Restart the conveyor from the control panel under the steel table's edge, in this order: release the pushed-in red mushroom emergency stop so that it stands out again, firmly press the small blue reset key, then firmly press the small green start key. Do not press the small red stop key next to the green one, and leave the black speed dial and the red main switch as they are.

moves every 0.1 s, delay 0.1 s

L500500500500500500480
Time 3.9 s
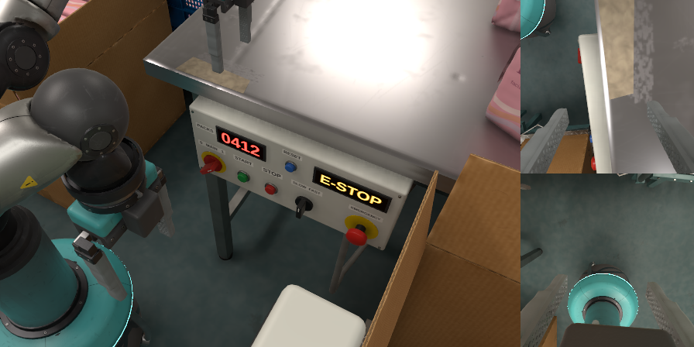C552 R462623313500600500452500413080e405576279 L483627414501600500548500588080e431582454

L500502500499501499500
L499505500498502497500
L499511500497504493500
L500516499495506490500e487523516
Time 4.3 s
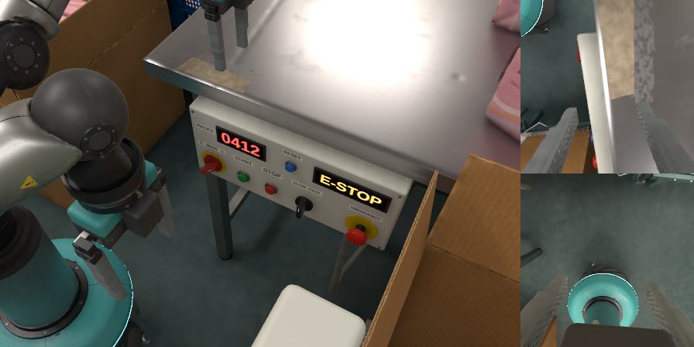C552 R462623313500600500452500413080e405576279 L483629414506600497551499586060e429587457

L502518496494508488500e481516515
L505519494494510487500e478509512
L509518489496511487500
L514517484498512487500
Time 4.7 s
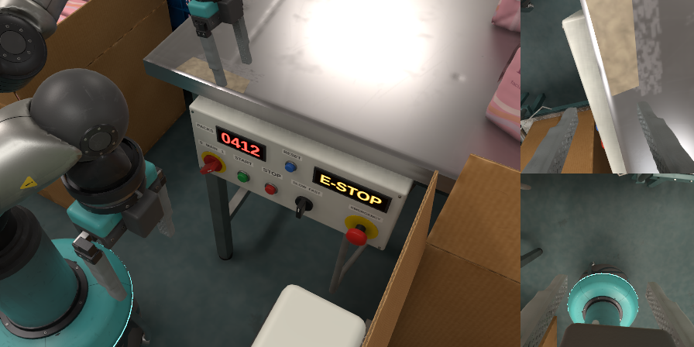C552 R462623313500600500451500413080e405576279 L485637412522597488560496580060e423591462

L520513477502512488500
L526509469506512490500
L526506469508510493500
L521503476507506495500e554566474
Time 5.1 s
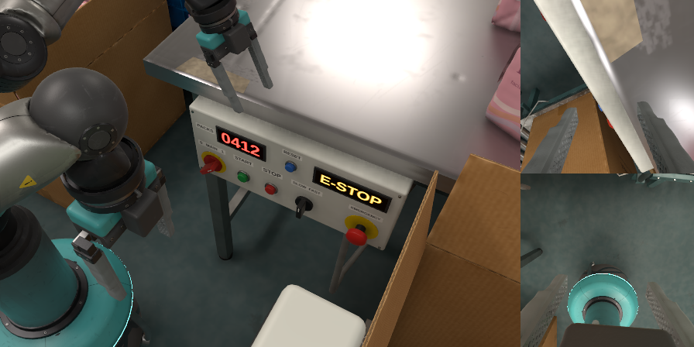C552 R462623313500600500451500413080e405576279 L496642399535593489573480565060e436605458

L516501482506503496500e544557467
L515499481507503497500e535535467
L516500478509503497500e532518465
L522501470512504497500e535509456
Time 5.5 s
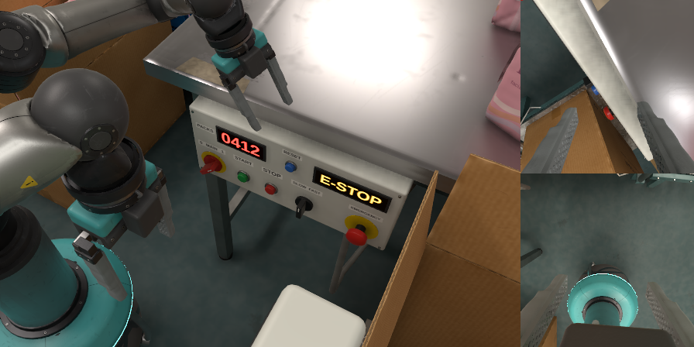C552 R462623313500600500451500413080e405576279 L502642393538592495575472560060e449621448

L527502464515504496500e535500450
L528503462517504496500e531489448
L526504463518504495500e524485452
L524507465518504495500e518487454
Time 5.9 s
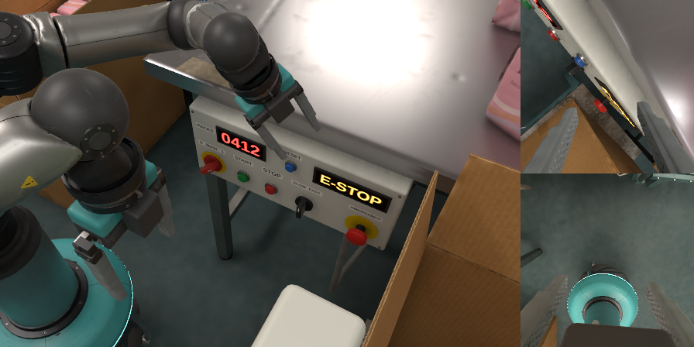C552 R462623313500600500451500413080e405576279 L513643377543589514576456547060e464621427

L523512467517504495500e513487457
L522516470516504494500e509488460
Re500499500 L520520472516504494500e506489460
L518525475516505493500e504497460
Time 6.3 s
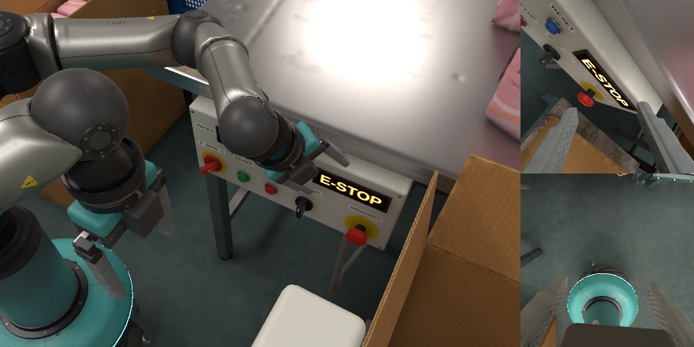C552 R462623313500600500452500413080e406575279 L523648363550579534575440529060e471615407

L516529478515505493500e501507463
L513535482514506493500
L509538486514507492500
L505543491514508491500
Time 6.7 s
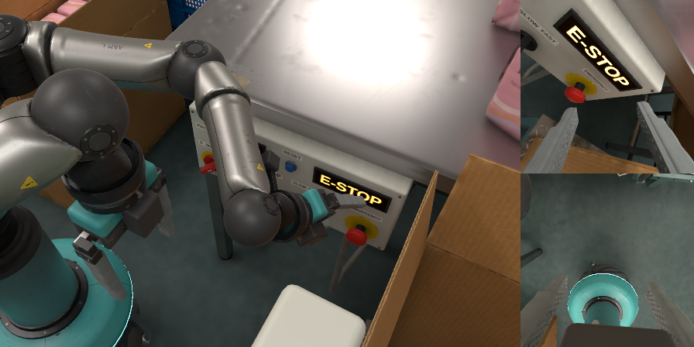C552 R462623313500600500451500413080e405576279 L530663354563561548568427505060e471619388

L502545496513508491500
L499544500512509491500
L496540503511508492500
L494533505509507493500
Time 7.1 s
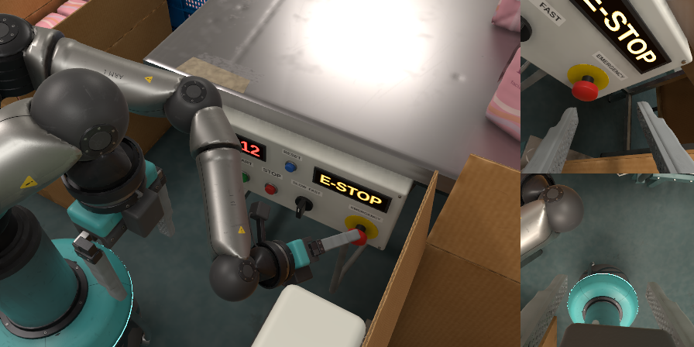C552 R462623313500600500451500413080e405576279 L530680353574544550558420484060e469628384

L495526505507506494500
L496517504504504496500
L497510503503502498500
L499504502e498500499
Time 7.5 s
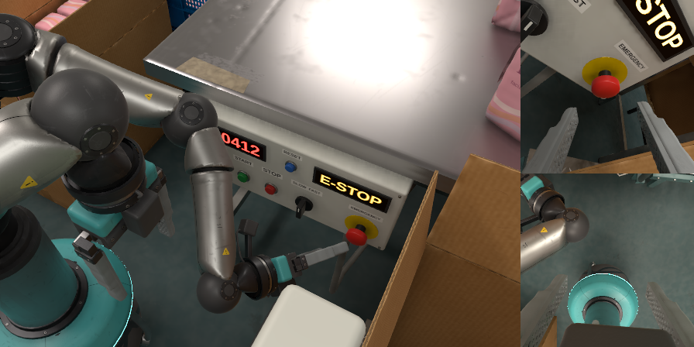C552 R462623313500600500451500413080e405576279 L529689355581533548550418473060e467636384

Le499497499
hold
hold
L505502502
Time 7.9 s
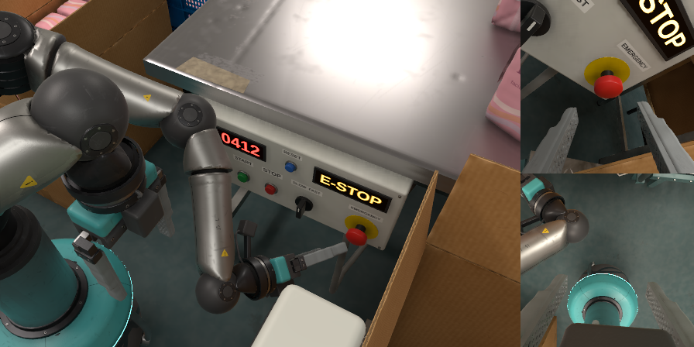C552 R462623313500600500452500413080e405575279 L528690355581533548550418472060e467636383

L511505505
L520508509
L526510513
L525508516
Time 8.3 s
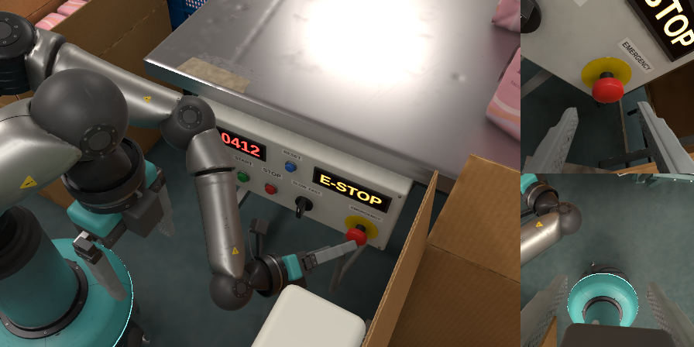C552 R462623313500600500451500413080e405576279 L537693359581533549550418472060e466638383

L519506516
L512503514
L507501510
L503500504
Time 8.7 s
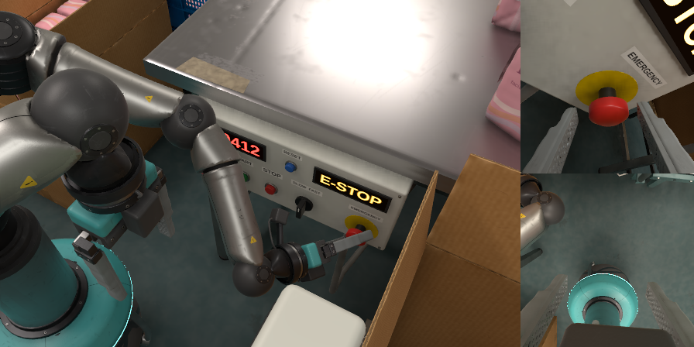C552 R462623313500600500451500413080e405576279 L542695365581533548550418472060e466639385

hold
hold
L500500500500500500460
L500500500500500500460
L500500500500500500460
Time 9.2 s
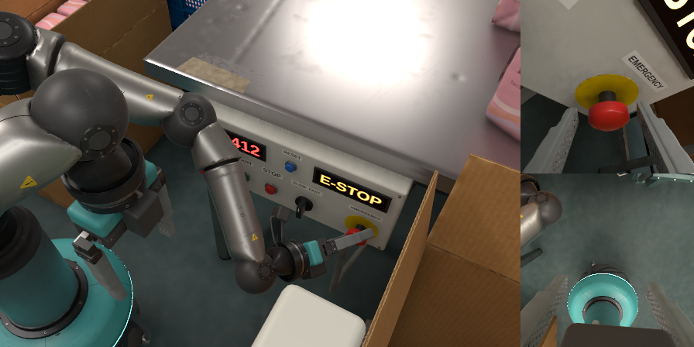C552 R462623313500600500451500413080e405576279 L543695366581533548550418472050e466639386

L500500500500500500460
L499501500500500500490
L499501500500500500490
L499501499500500500490
L498501498
L497501496
L496501494
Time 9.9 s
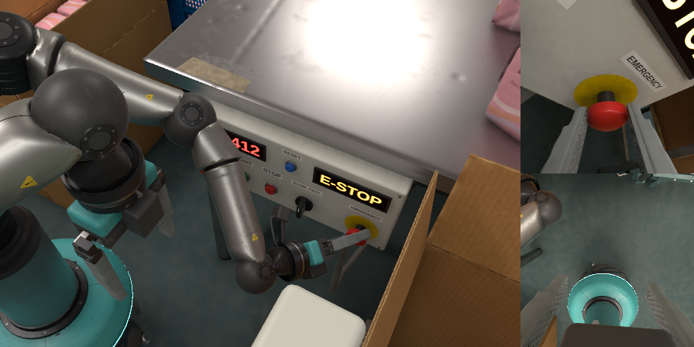C552 R462623313500600500452500413080e405576279 L543694365581533548550418472039e466638386

L495501493
L494501491
L495501492
hold
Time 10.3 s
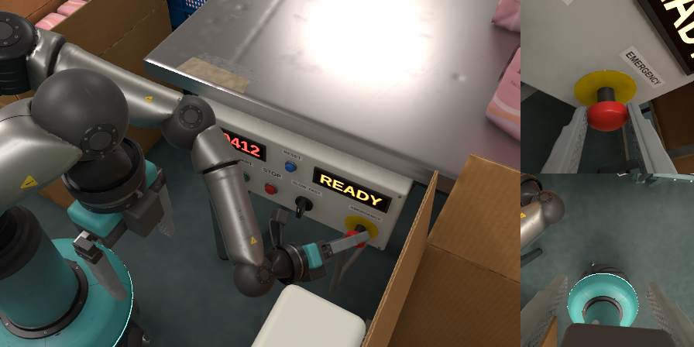C552 R462623313500600500451500413080e405576279 L542694364581532549550418472039e466639384

hold
hold
L500500500500500500500
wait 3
L500500500500500500513
hold
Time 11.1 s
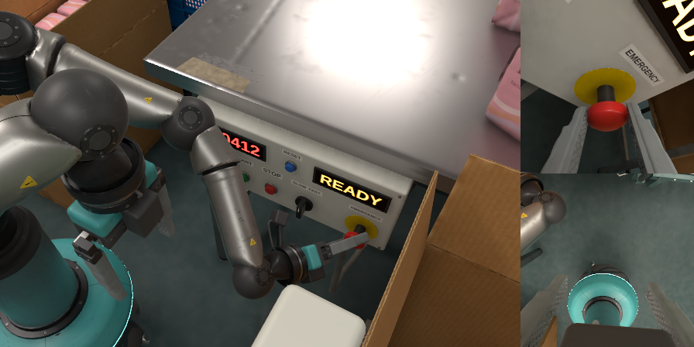C552 R462623313500600500451500413080e405576279 L542694364581532549550418472039e466639384

hold
hold
L497499499500500501500
L490496495502500503500
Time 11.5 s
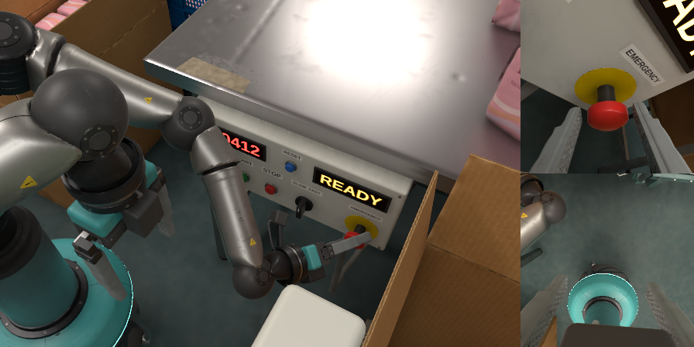C552 R462623313500600500451500413080e405576279 L542694364581532549550418472052e466639384

L481492494504499505500
L469485497507498508500
L461479503510498511460
L458474511511497513460
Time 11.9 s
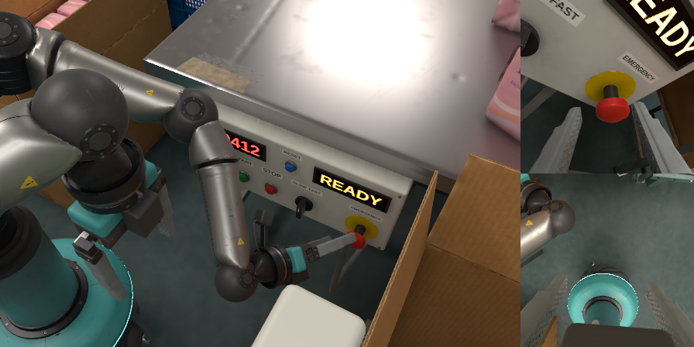C552 R462623313500600500452500413080e405576279 L531690362577537552558426466052e467636386

L459472519512497513460e507481518
L461471525512497513460e509465513
L465473530512497513500e508453507
L474476533511496512500e505453507
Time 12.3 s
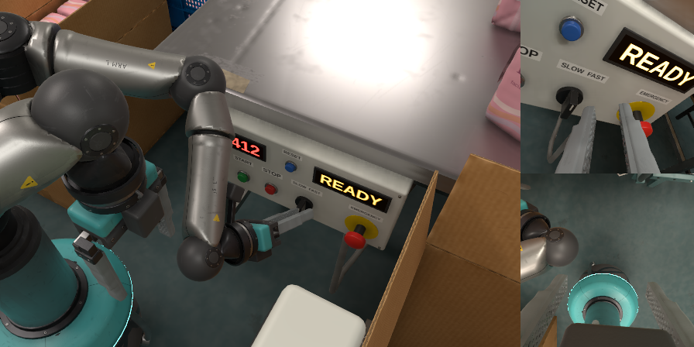C552 R462623313500600500451500413080e405576279 L514678370568541561572445457019e471626393

Re501501500 L483481533510496510500e502465510
L492489528508497508500e500481512
L499494521505497506500
L502498513
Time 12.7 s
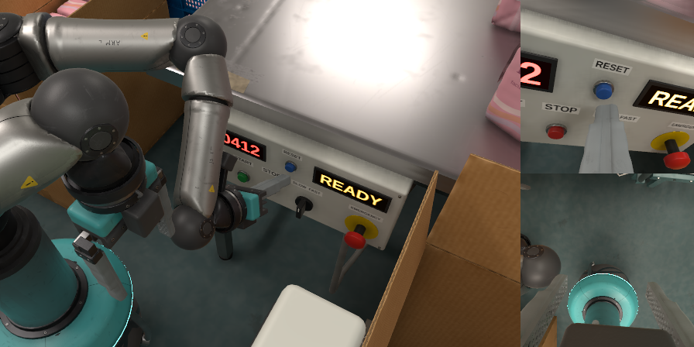C552 R462623313500600500451500413080e406576279 L507671383559542569580462454000e472610399

L504499507
L504500505
L503500505
L503500505
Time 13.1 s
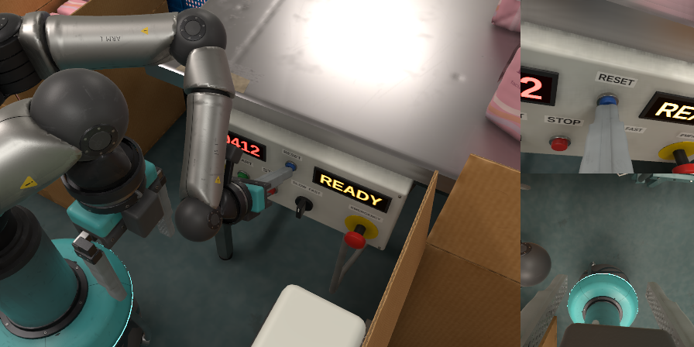C552 R462623313500600500451500413080e406576279 L508670385558542569581463455000e472609401

L503500505
L504500506
L504500507
L504500508
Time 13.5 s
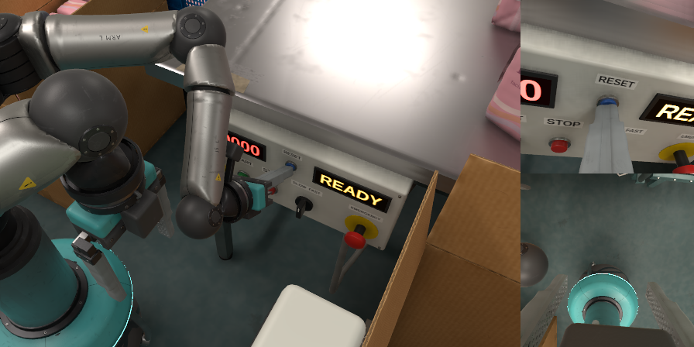C552 R462623313500600500451500413080e406576279 L509670386558543569581463455000e471609401

hold
hold
L501501503
L496503499
L484510494e501506490
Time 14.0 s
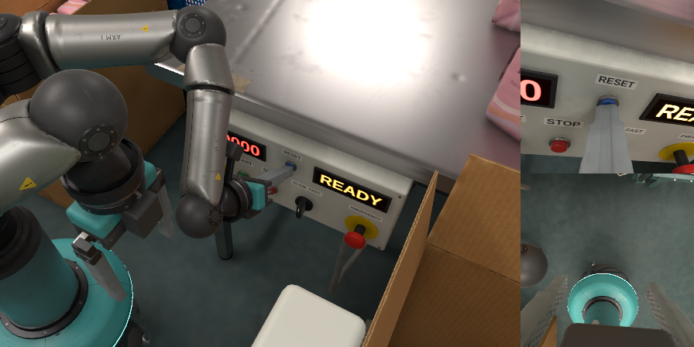C552 R462623313500600500451500413080e406576279 L509670386558543569581463455000e472610401

Re500498500 L473518493e501506483
L469524498e501508482
L467529505e500512488
L468531512e499518493
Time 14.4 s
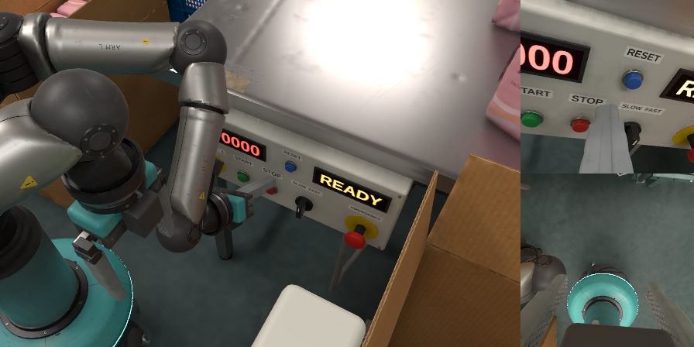C552 R462623313500600500451500413080e405576279 L499677384559542569581463455000e472612396

L471530516e499520499
L477527519e499518504
L484522519
L492515518
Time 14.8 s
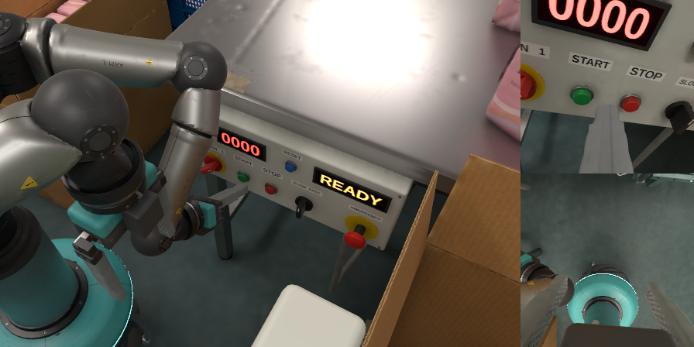C552 R462623313500600500451500413080e405576279 L486691391559542569581462454000e471622395

L498509516
L501504511
L502501507
L503500505
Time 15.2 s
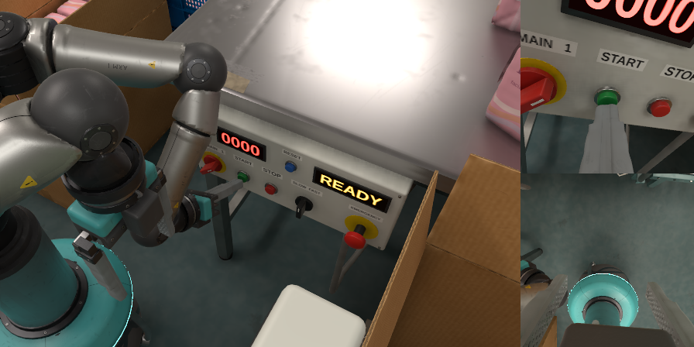C552 R462623313500600500451500413080e405576279 L485695397558542570581462455000e471623398

L503500504
L503500504
L503500505
L504500506
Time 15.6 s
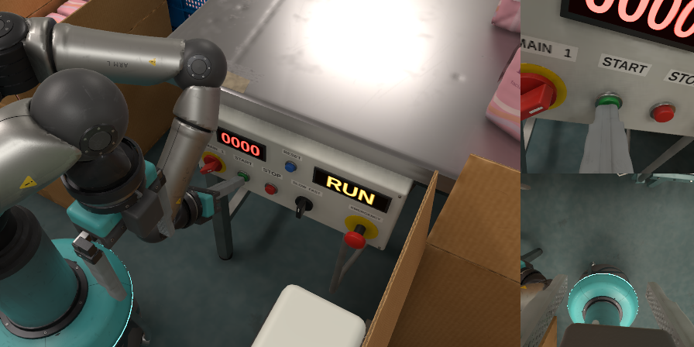C552 R462623313500600500452500413080e405576279 L485695398558542569581463455000e471622400

L505500507
hold
hold
L502500502
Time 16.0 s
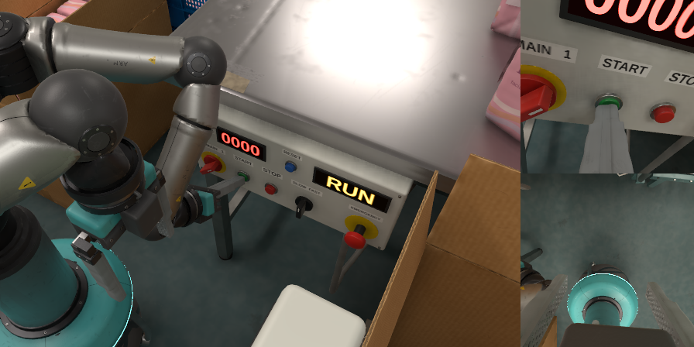C552 R462623313500600500451500413080e405576279 L486695398558543569581463455000e471622401

L498499496501500499540
L491498484500500499540
L485496473500500500540e499502469
L482494468500500500540e498496459
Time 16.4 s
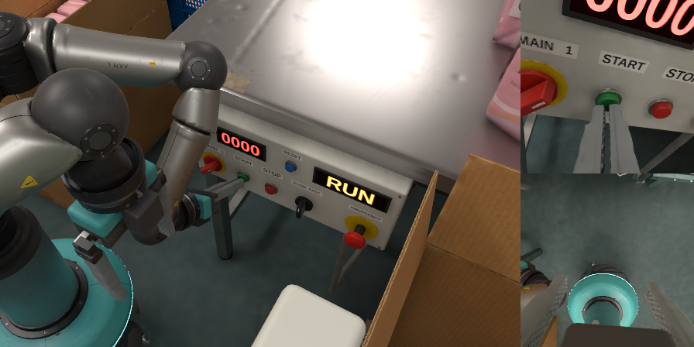C552 R462623313500600500451500413080e405576279 L484694395559542569581462455009e471623398

L482492468500500500540e496493459
L484492473500500500540e495494466
L487493478500500500540e495494473
L491495485500500500535e496496482
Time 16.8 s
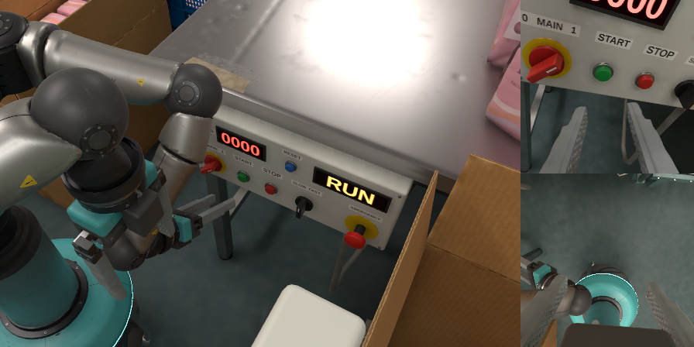C552 R462623313500600500451500413080e405576279 L476691382559542569581462454045e470621381

L495496491e497497489
L498498496
hold
hold
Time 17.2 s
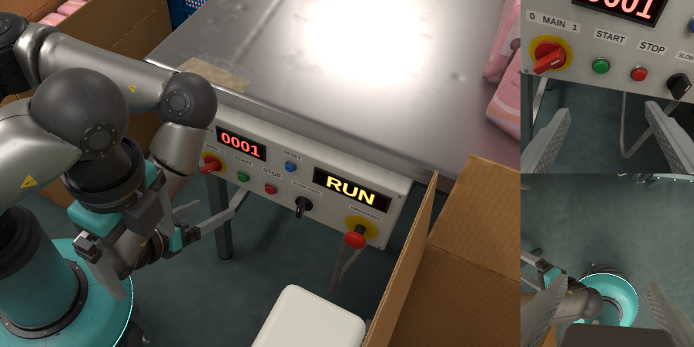C552 R462623313500600500452500413080e405575279 L474690377559542569581462454080e469619376

hold
hold
hold
hold
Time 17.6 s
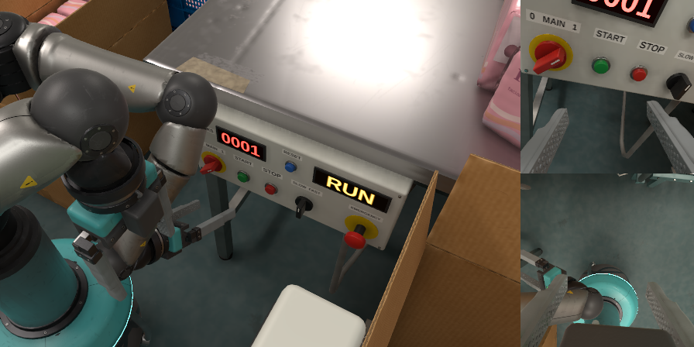C552 R462623313500600500452500413080e405575279 L474690377559542569581462454080e469619376

hold
hold
hold
hold
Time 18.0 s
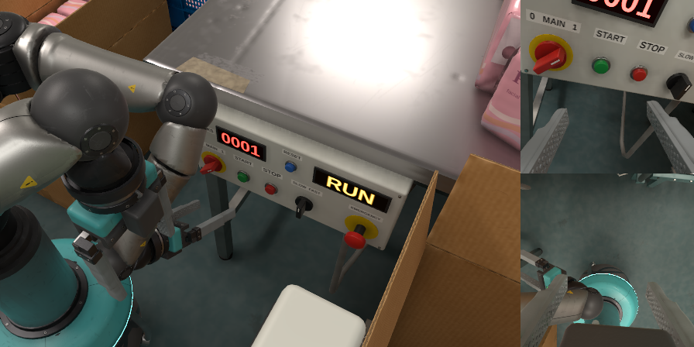C552 R462623313500600500451500413080e405575279 L474690377559542569581462454080e469619376

hold
hold
hold
hold
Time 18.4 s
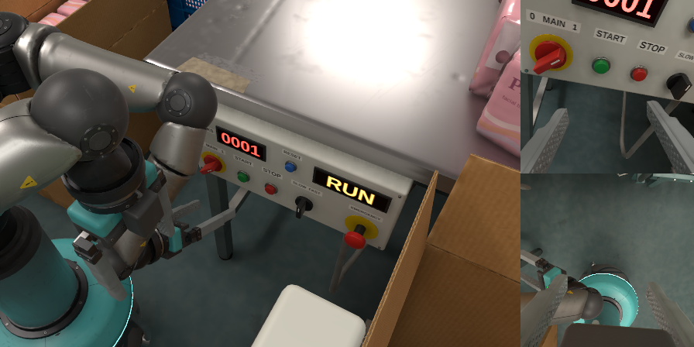C552 R462623313500600500451500413080e405575279 L474690377559542569581462454080e469619376

hold
hold
hold
hold
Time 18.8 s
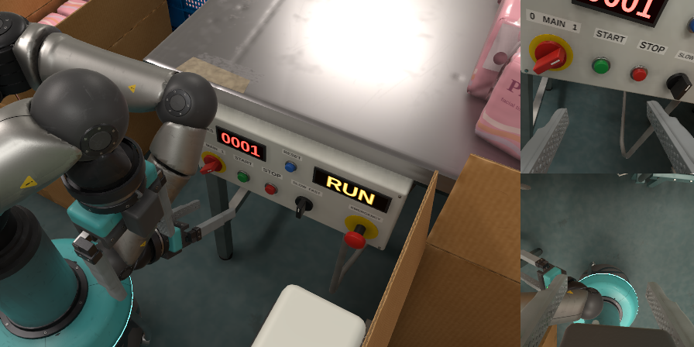C552 R462623313500600500451500413080e405575279 L474690377559542569581462454080e469619376

done
